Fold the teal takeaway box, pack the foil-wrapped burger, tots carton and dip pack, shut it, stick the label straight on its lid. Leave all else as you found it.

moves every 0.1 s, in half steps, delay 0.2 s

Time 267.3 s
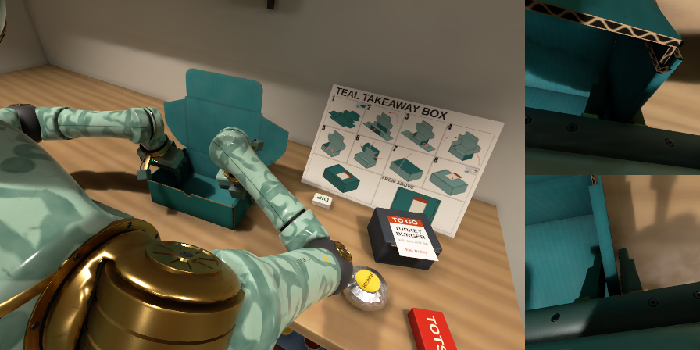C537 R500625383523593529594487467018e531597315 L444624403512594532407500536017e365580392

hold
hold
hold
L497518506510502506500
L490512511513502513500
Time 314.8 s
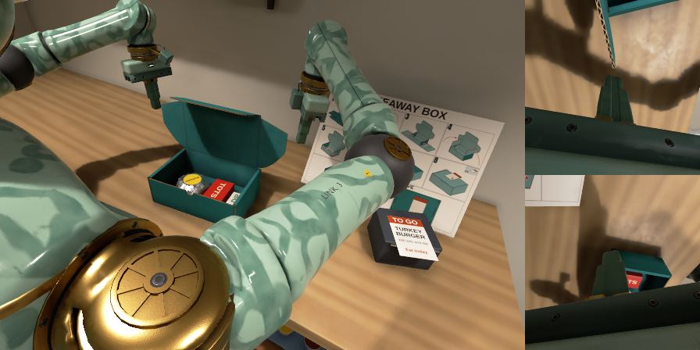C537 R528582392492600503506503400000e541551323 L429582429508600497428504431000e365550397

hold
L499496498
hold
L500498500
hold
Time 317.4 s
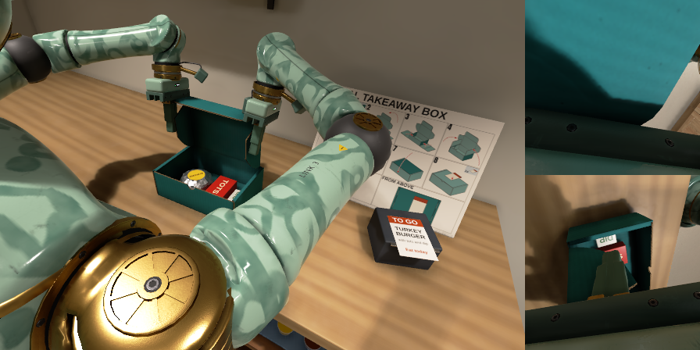C537 R498590383486598489464485408000e539549326 L443589402504599483464486408000e372547397

R485540455518500492500 L484540454518502494500
R486544457519500493500e526542466 L485542455518502494500
R489548462519500493500 L487546461519502496500
R491546468519500493500 L484540470518502494500
R493530481511500496500 L473506486508502498500
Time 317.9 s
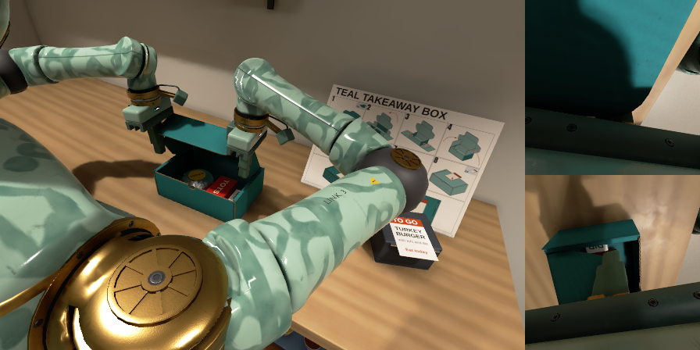C537 R494598372494600508463505407000e547558316 L440598392511599501464505407000e362554397

R497512490 L463466501497500502500
L475428508
L492404507499500503500
L502390508502500503500
L509396504504500502500
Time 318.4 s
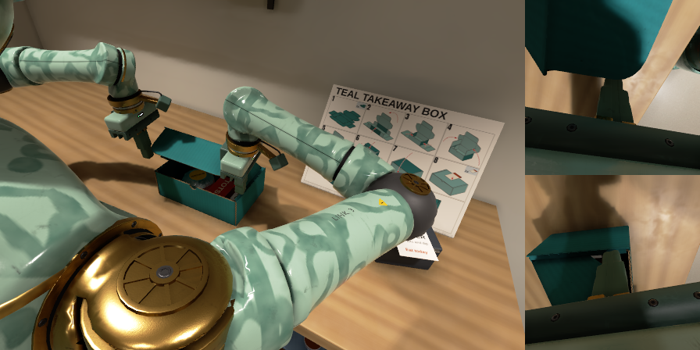C537 R493603369497599515463513408000e548561314 L434591390512599506464510407000e356546396

L539434487510500501500
L574476468516500500500e582466498
L591494461520500498500e598476498
L592494460520498498500e602474488
L591494458520498498500e602470480
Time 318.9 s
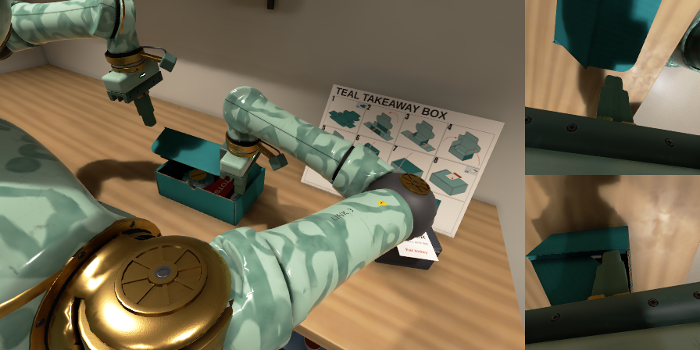C537 R493603369496599515464513408000e548560314 L447573386511598517464519409000e372532394

L584494462520500498500e594476475
L551496477512500497500
L518498492
hold
hold
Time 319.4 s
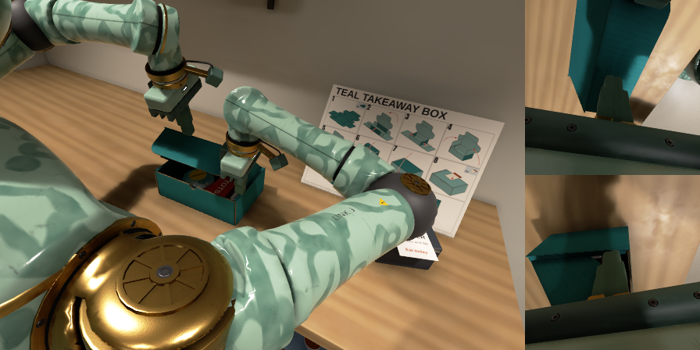C537 R493603369497599515464513408000e548560314 L464572378511595529465531411000e391526390

hold
hold
L497500499
hold
hold
hold
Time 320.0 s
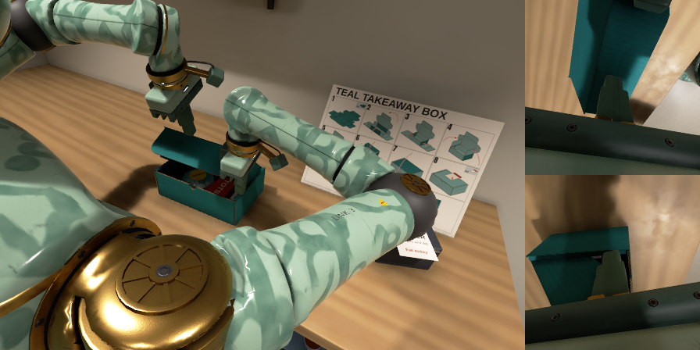C537 R493603369496599515464513408000e548560314 L464572379511595529465531412000e391526390

L501518509500504500540
L503536517500508500540
L503544521500510500540
L503544521500510500525
L508544521503506498500
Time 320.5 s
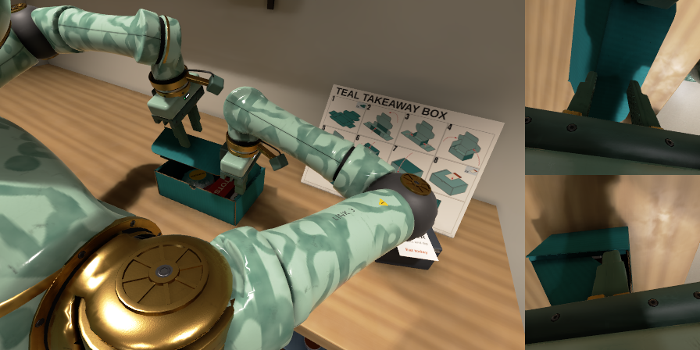C537 R493603369496599515464513408000e548561314 L464579382513595528461531413052e390533393

L511544523
L511536523495502503500
L510530522482502508500
L510526522475500512500
R503500498 L510524522475500512500
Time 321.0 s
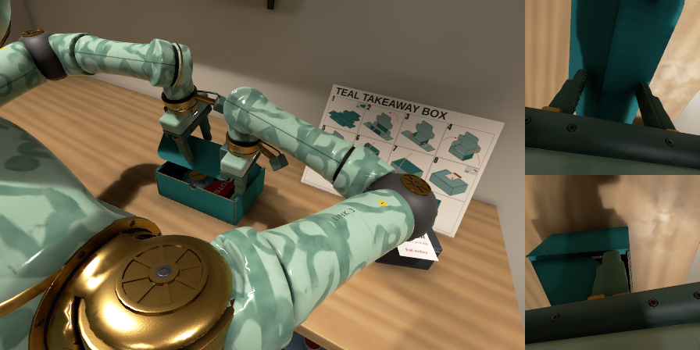C537 R493604369497599515464513408000e548561314 L467590389510598520457522413066e391543395

R525494488 L505518513
R544484476502500499500 L502512503502500499500
R535458481509496499500 L497514495515500494500
R519436493518492499500 L495522491522500490497
R534436506525490499500 L494524490523500489509
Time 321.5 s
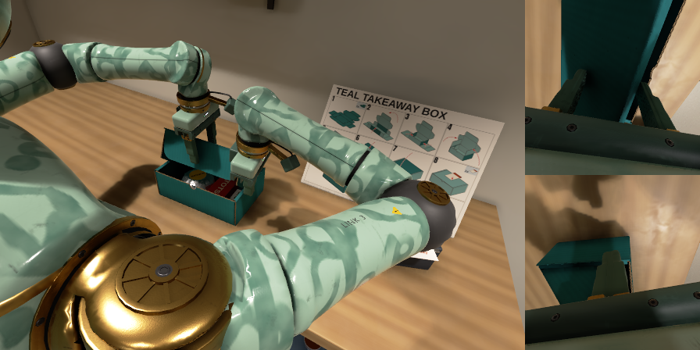C537 R500599366496598518465516408000e553558307 L468594391508598516457517412066e393546395

R564448514527490498500 L494526490522500490500e491522505
R602470519533488497500 L495526491522500490500
R626488525537484497500 L496526493521500488500
R636496526541482494500 L498526492519500489500
R636500526542482492500 L499526494514500492500
